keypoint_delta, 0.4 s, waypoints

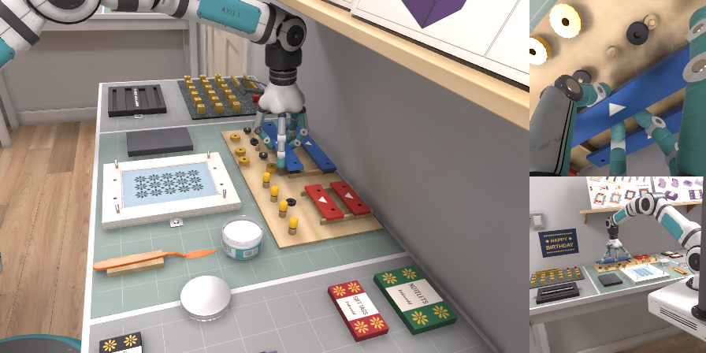R 65 428 812, 6 100 1, 96 -6 27, 35, tips 0 -26 147, 101 -33 139, 15 21 147, -15 21 146, -102 -33 138. Base. Camera 462, 3 55 84, 100 -6 0

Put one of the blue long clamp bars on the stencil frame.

R442480449517500504492500476t500506497i497501502m499495498r501496499l507502504 B499500500
